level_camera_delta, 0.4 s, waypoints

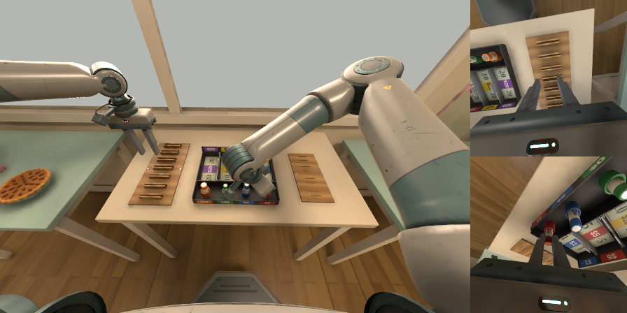R 119 511 321, 42 86 27, -55 1 83, 19. L -323 418 420, 0 100 0, -100 0 2, 44. Base. Head 0 47. Camera 586, 0 73 68, 100 0 0

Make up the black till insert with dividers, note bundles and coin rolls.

R500501500500500500517 L500500500 B500500500
